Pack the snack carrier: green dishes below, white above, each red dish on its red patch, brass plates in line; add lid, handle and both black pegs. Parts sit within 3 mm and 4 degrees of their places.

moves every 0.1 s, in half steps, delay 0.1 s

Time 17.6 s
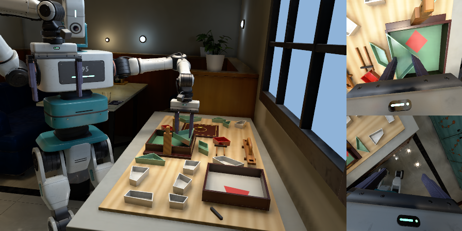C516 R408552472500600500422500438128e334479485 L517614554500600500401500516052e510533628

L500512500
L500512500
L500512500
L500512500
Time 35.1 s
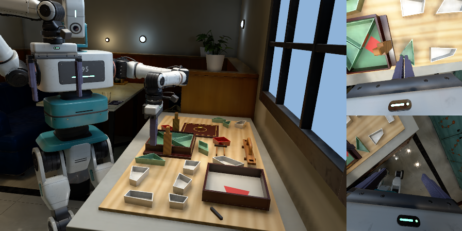C516 R408552472500600500422500438128e334479485 L484610515500600501484501401005e511547585

L496532489
L500516497
L500506500
hold
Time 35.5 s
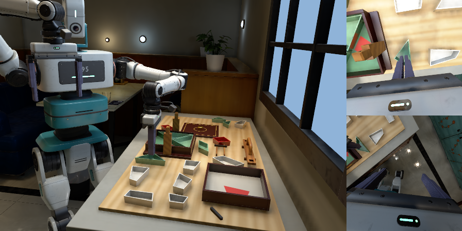C516 R408552472500600500422500438128e334479485 L483618512500600500484500401005e509551582

hold
hold
L500510500500502500500
L500520500
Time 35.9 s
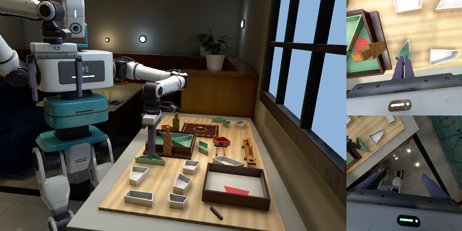C516 R408552472500600500422500438128e334479485 L483618512500600500484500401005e510551583

L502526501
L502524501
L500522500
L500516500498500499529
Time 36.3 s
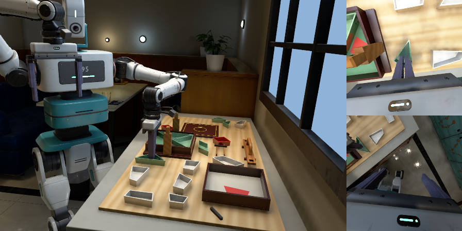C516 R408552472500600500422500438128e334479485 L483623512500600500483500401005e509553583

L500510500
hold
L500502500
hold
